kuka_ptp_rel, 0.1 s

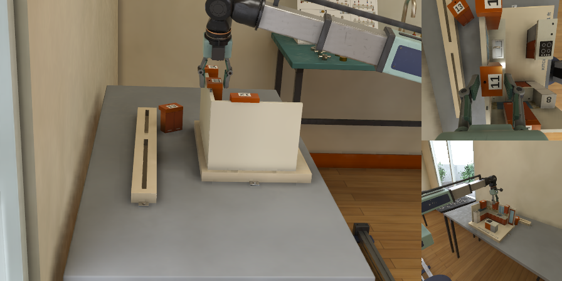R joints 11 102 133 133 -15 -99 76, 749 -190 195, 0 -26 -97, -100 -1 0, 51. Torso joints 662. Camera 896 1551 717, -8 -93 -37, -100 6 5

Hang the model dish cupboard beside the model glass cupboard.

PTP_REL {A1 0.04, A2 0.99, A3 1.6, A4 1.6, A5 -0.04, A6 -0.94, A7 -0.30}
